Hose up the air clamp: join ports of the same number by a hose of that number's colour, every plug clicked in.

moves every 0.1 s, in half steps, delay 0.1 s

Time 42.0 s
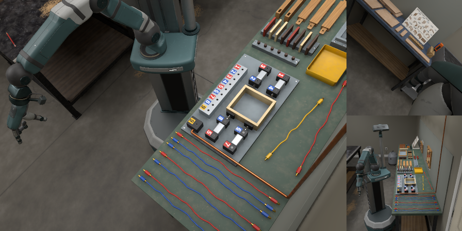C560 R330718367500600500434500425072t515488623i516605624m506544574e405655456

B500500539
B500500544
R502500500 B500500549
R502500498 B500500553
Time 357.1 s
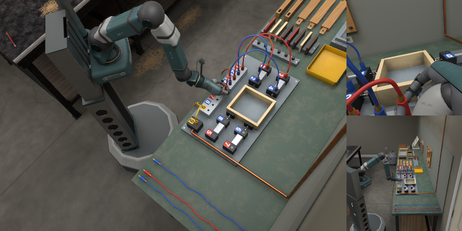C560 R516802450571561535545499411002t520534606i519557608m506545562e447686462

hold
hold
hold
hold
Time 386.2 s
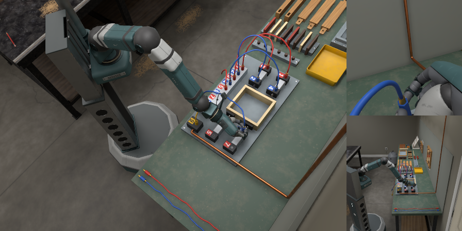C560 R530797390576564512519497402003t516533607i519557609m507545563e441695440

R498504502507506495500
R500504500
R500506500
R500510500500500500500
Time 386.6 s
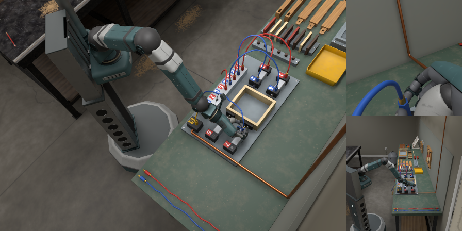C560 R530798390579560512516500401003t516533607i519557609m507545563e442696440

R500510500
hold
hold
hold
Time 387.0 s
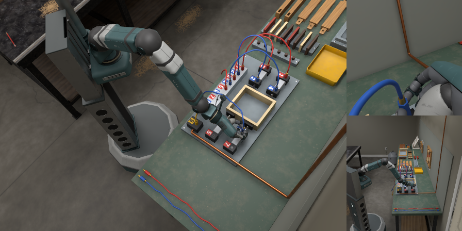C560 R530800390579560512516500401003t517533607i519557609m507545563e442697439

hold
hold
hold
hold
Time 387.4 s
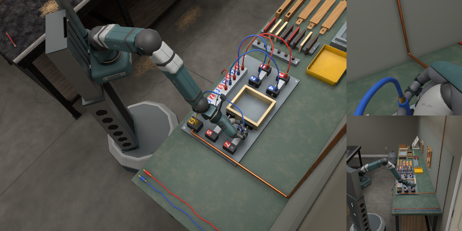C560 R530800390579560512516500401002t518534607i519557608m507545563e442697439

hold
hold
hold
hold
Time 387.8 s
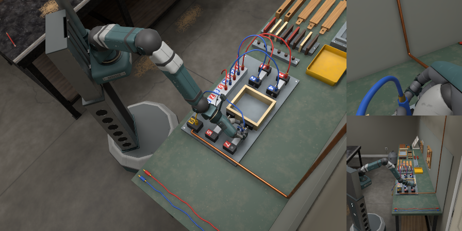C560 R530800390579560512516500401002t519534606i519557608m507545563e442697439

hold
R500506500
R500512500
R500516500
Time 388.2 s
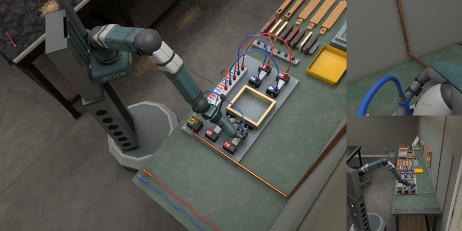C560 R530800390579560512516500401002t519534606i519557608m507545563e442698439

R500520502
R497520504
R497514504
hold
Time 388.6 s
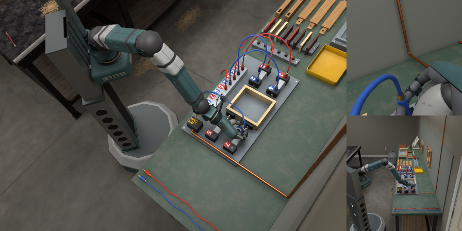C560 R531802390579560512516499401002t520534606i519557608m507545563e443699439

hold
hold
hold
hold
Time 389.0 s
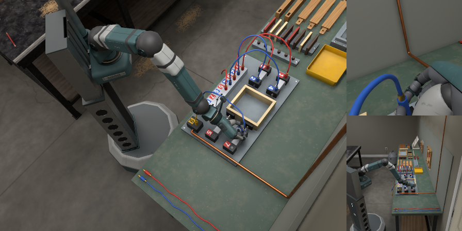C560 R531802390579560512516499401002t520534606i519557608m507545563e443700439

hold
R500504502t500517492i504481486
R500500500500500500500t500506498i501492496
R500488502t500499500i500501500
R497476504t500497500i500503500
R497472504t501495499i500505499
R498476502
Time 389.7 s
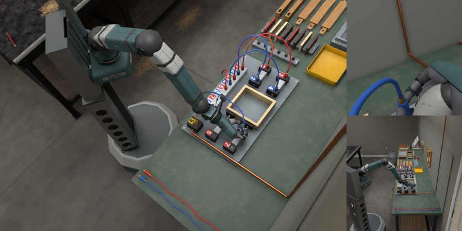C560 R530799390579560512516499401005t520532606i518559609m507545563e442696440

R500490502
Rt499501500i499503500m500499505
Rt498501501m500500506
Rm500500506
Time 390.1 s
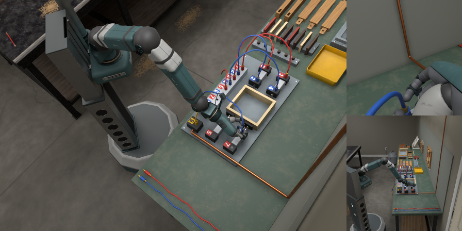C560 R530797390579560512516499401010t520529606i518563608m507544565e441695440

Rm500500506
Rm500499505
hold
hold
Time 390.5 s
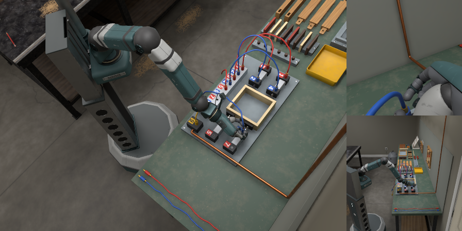C560 R530797390579560512516499401010t518530606i518564608m507544572e441695440

Rm500500501
Rt500505500i501495500
R498498502
Ri501495500
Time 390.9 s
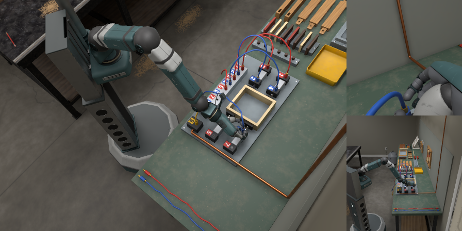C560 R530797390579560512516499401007t518531607i518563608m507543574e441695440

Rt499501500i500495500
Rt499497500i500495500
Ri500495500
Ri501495500
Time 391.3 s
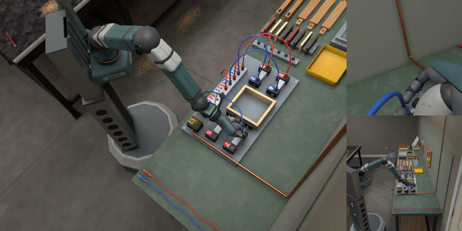C560 R530796391579560512516499401003t517532607i518556608m507543574e441695440

Rt500500499i500499500
R502502500t501506498i501496497m500500499
R502508500t502512495i502491494m500500497
R504514501t502517492i503486490
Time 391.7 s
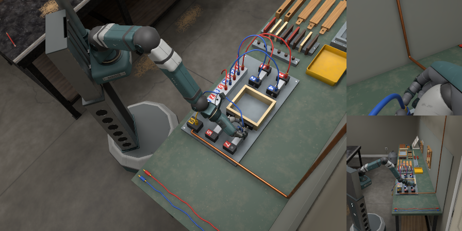C560 R530797391579560512516499401001t518533606i519554607m507543573e441695440

R502522502t502517491i503485490m500500497
R501530504m500500497
R499538504502500502500t501515493m500500497
R497538506m500500497
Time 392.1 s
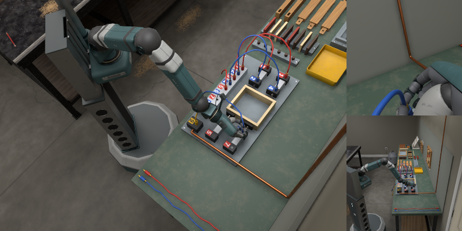C560 R531798390580559512516498401000t518536604i519553606m507543570e442697440

Ri503486492m500500497
R495530507
Rm500500497
hold
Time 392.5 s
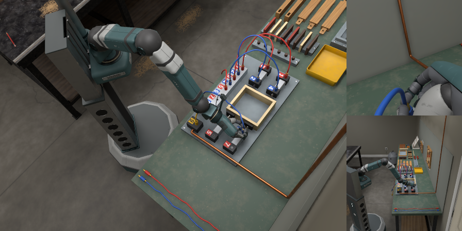C560 R531799390580559512516498401000t518537603i519553606m507543566e442698439

hold
Rm500501498
R495528505
R497516504502500502500t501509497i502491496m500500501
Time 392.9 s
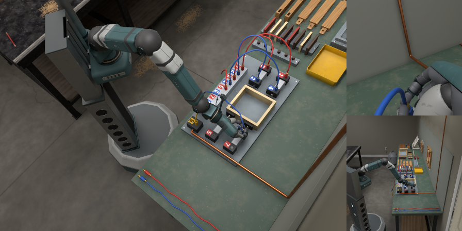C560 R531799390580559512516498401000t518537603i519553606m507544564e442698439

R498504500500500500500t499499501i499503500m500500506
R482494497500502498500t499491502i498513501m499499509
R462486495502504500500t499490502i498514501m500500506
R442472506505506505500t499490502i498512501m500500502
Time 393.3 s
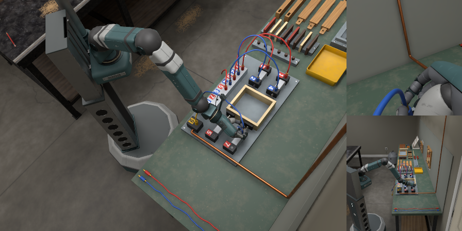C560 R529798390580560511515498401005t518532605i518560607m506543570e440695439

R431462522510506510500t500496501i499505501m500500502
R425458535518506515500i500501500m500500503
R421456543521506520500t500501500
R421454547522506522500
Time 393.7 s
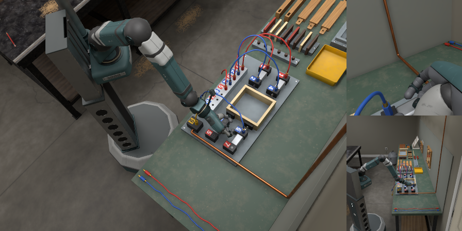C560 R513790395575565514510509401015t517526606i517568608m506543573e431678444

R420454549522506522500
R422454549521506522500
R422456549521506522500
R421460555522506522500
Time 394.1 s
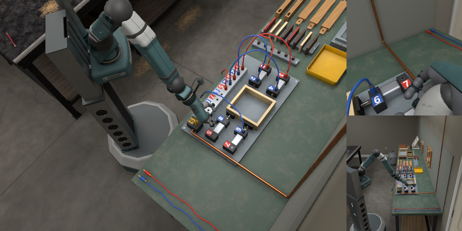C560 R495780406565573521503526403015t517526606i517568608m507543574e417661453

R422464559521504522500
R429478569519502520500
R437494578517500517500
R450510587514496515500
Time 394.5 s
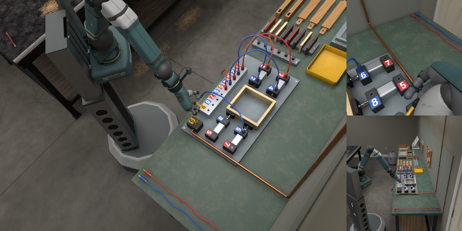C560 R478774420555577530496539408015t517526606i517568608m507543574e405652463

R459522592512494512500
R469532594512490512500
R477540593512488514500
R484546593511486516500
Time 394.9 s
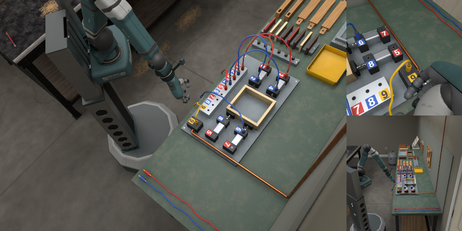C560 R470779437548579539496546411015t517526606i517568608m507543574e403651468

R486548593511484518500
R486552591511484518500
R487558585509484518500
R488568577507484516500
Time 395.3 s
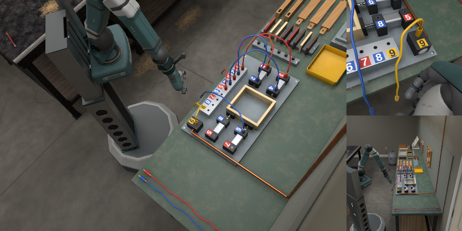C560 R466789457533580550500553415015t517526606i517568608m507543574e411653470

R488576567504486511500
R486586554502488502500
R487592538499490494500
R488594524497494485500
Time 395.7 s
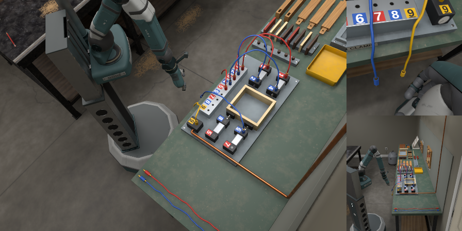C560 R462809472521580556506556417015t517526606i517568608m507543574e432667471

R489592514496498479500
R488580508495500473500
R489566504493500468500
R491544503493500468500
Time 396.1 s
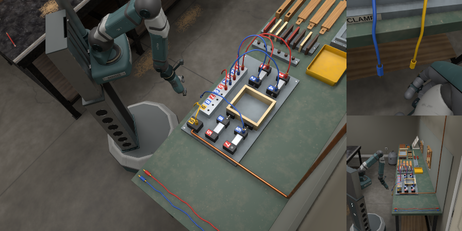C560 R460826475530578554515552416015t517526606i517568608m507543574e447683469

R494524501495500473500
R496512499496500477500
R496510499495500481500
R498506500498500487500
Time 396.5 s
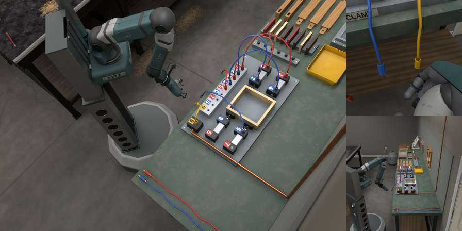C560 R459832476545573551526544414015t517526606i517568608m507543574e455700467

hold
hold
hold
hold
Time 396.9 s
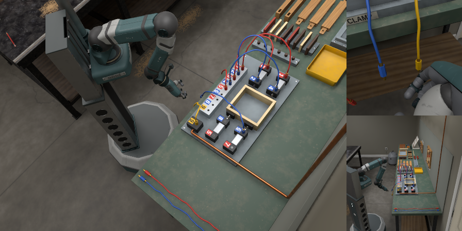C560 R459833476549571550528542414015t517526606i517568608m507543574e457705467

R517508487500502498500
R533516473499504496500
R545522463497506495500
R552526456497506495500
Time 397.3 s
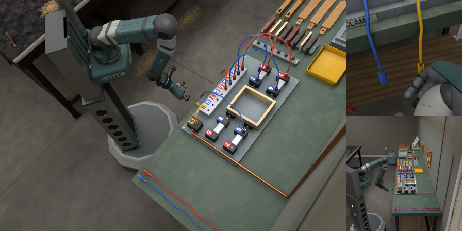C560 R464835472552570548527541413015t517526606i517568608m507543574e457706465

R556526459497504495500
R555522467497502495500
R546514484496498497500
R539508499498496500500
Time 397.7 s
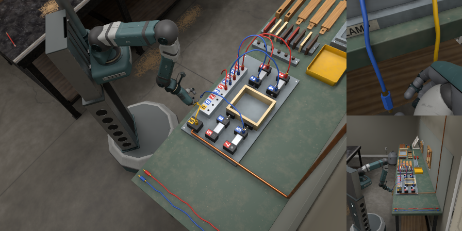C560 R477841464555570546526537411015t517526606i517568608m507543574e457709461

R533504506500496500500
R527504509500496500500
R515502505
hold
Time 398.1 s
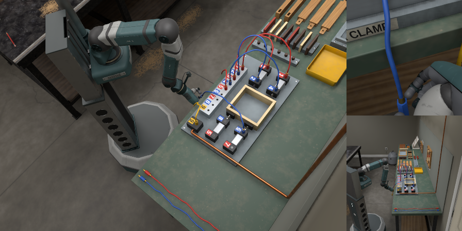C560 R483842466554570547529537412015t517526606i517568608m507543574e457709463

hold
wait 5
Rt501504500i501495500
hold
hold
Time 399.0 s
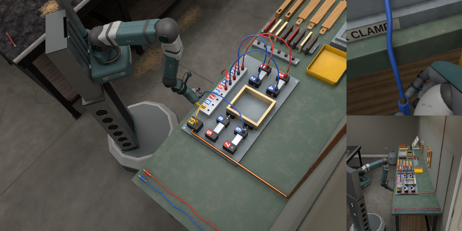C560 R483842466554570547529537412011t518529607i518565608m507543574e457709463

Rt500503500i500495500
Ri500495500
Rt499498500i500495500
Rt500496500i501495500
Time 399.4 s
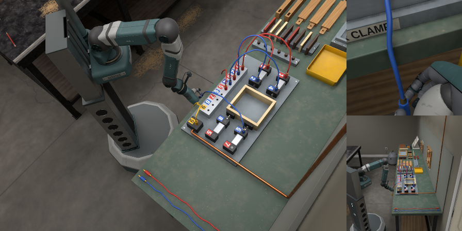C560 R483842466554570547529537412006t517531607i518559608m507543574e457709463

Ri501495500
Ri500495500
Ri500495500
Rt500501499i500499499
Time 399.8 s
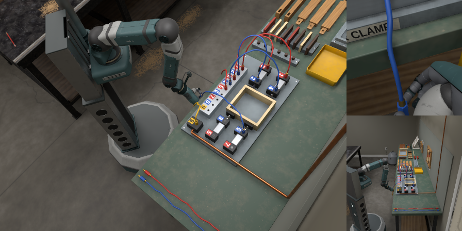C560 R483842466554570547529537412007t518527607i519555608m507543574e457709463

Rt500504499i500498498m500500499
Rt500506498i501497497m500500497
Rt500506498i501496497
Rt500506498i501494497m500500497
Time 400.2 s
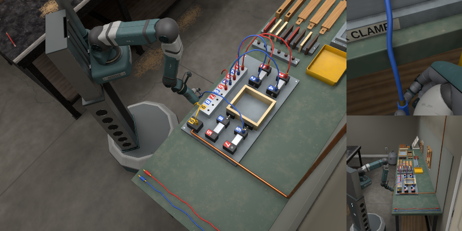C560 R483842466554570547529537412004t518531606i519556608m507544572e457709463

Rt500504498m500500497
Rm500500497
Rm500500497
hold
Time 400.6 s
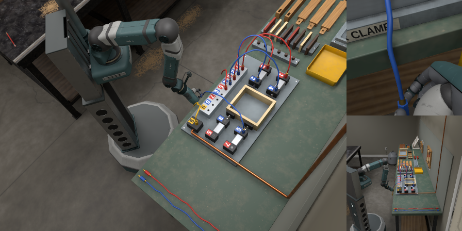C560 R483842466554570547529537412003t518532607i518556609m507544568e457709463

R500500498t501508495i503487492m500500497
Rt502516490i505481486
R497490504499498504500t502520488i505478483m500500497
R490470510499494508500t502521487i506476483m500501498
R483444515496488511500i506476482m500501498
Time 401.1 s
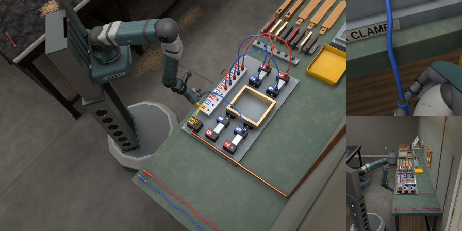C560 R483841466553570547529537412003t518532607i518556609m507544565e457708463

R480422519493484515500t502521486
R485408514490480512500
R495400507485478503500
R504398499482476499500
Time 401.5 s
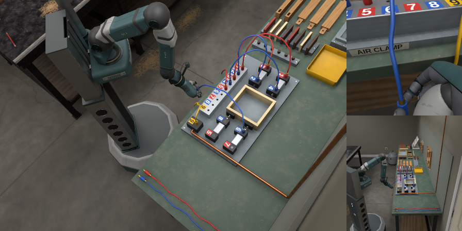C560 R479823469540578549537535414003t518532608i518556609m507545563e446683467

R511398494480474498500
R516400493482474501500
R518400491481476503500
R523404484480478497500
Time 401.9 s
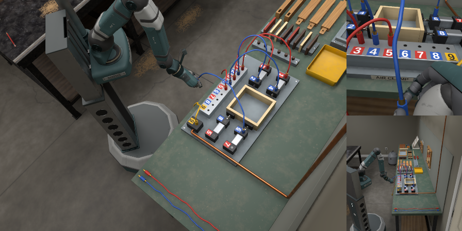C560 R480803467532584544552523418003t518532608i518556610m507545563e433667470

R533410475480482488500
R542432469481490480500
R550458460484498473500
R555482455489506468500
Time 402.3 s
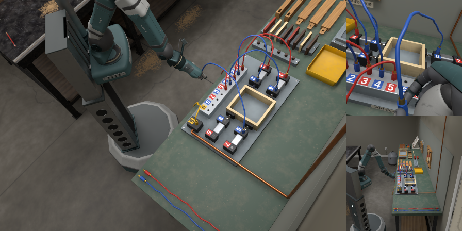C560 R487785462534587535563507423003t518532608i518556610m507545563e418656472

R555500451496512467500
R558512447499514469500
R561520444503514474500
R553528451507514481500
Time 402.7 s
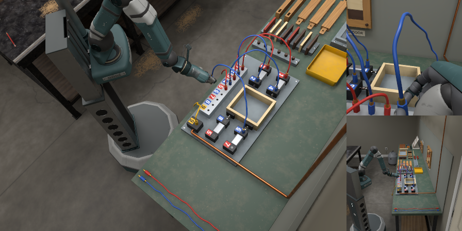C560 R500783451555579528557489419003t518532608i518556610m507545563e427663467

R537536464511514486500
R520540479512512490500
R506538489509508494500
R499534496509506495500
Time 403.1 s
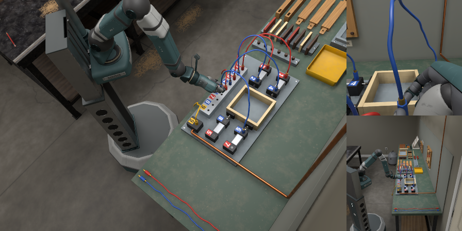C560 R510791443567569527547490412003t518532608i518556610m507545563e438676461

R498530498509506495500
R498524498507504497500
hold
hold
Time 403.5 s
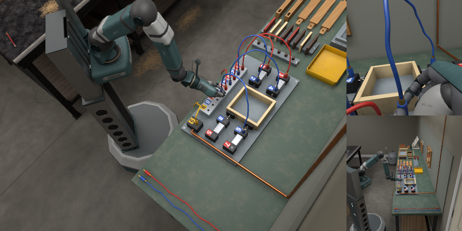C560 R510797443569566529543493410003t518532608i518556610m507545563e441680459

hold
hold
R500506502498500500500
R500510502
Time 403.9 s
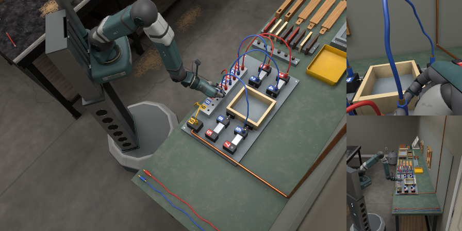C560 R510797443569566528543493410003t518532608i518556610m507545563e442681459

R500510502498500500500
R500510500t501521485i506476480
R500512500
R500514500500500500500
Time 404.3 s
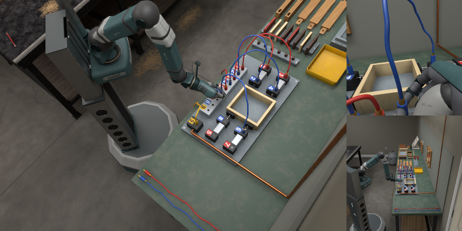C560 R510799443570566528544492410003t518532608i518556610m507545563e443683458

R500516502
R500518502
hold
R498510500
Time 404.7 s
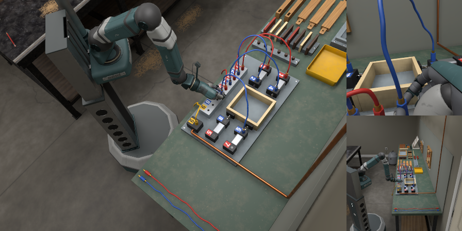C560 R510801443570566528544492411003t519533608i518556610m507545563e444685458

hold
hold
hold
Rt499520486
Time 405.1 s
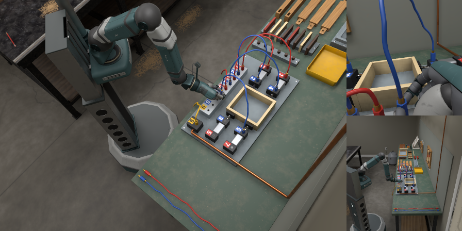C560 R510801443570566528544492411003t519533608i519556610m507545563e444685458

Rt499516490i504481486
R500506500500500500500t499506497i501493496
R500500500t500499500i500501500
R500490502t500496500i500503500
R499482504t501494501i500505500
R499478504t499493500i499509498m500499505
R500482502t499498499i499507498m500500506
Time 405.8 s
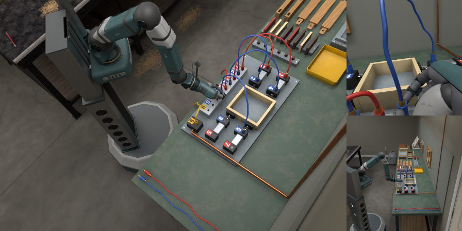C560 R510799443570566528544492411010t519528608i518560610m507545563e443682459

R500492502t498502498i499503498m500500506
Rt499504499m499500506
Ri500499500m499499505
hold
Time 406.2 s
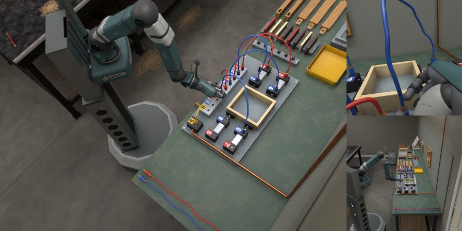C560 R509797444570566528544492411011t518529607i518565607m506544571e442681459

Rt500504499i501495500m500500502
R502500500500500500500
R502498500t500503500i501495500
R502498502t500502500i500495500
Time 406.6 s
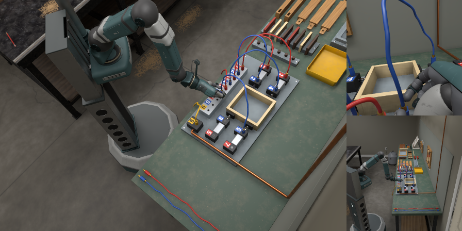C560 R510797444570566528544492411006t518532606i518562608m506543574e442681459

Rt500502500i500495500
R500500500t500502500i500495500
Rt500503500i501495500
Rt500503500i500501500
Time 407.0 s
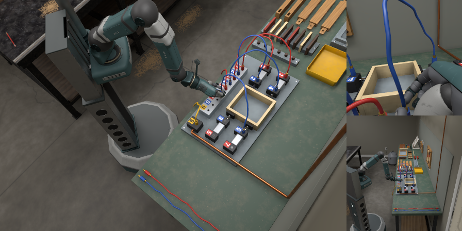C560 R510797444570566529544492411000t518534606i519556608m506543574e442681459

R500502500t500502498i500497498
R500506500t501508495i502490494m500500498
R502510500t502514492i503484491m500500497
R502518502500500500500t502516491i504484490m500500497
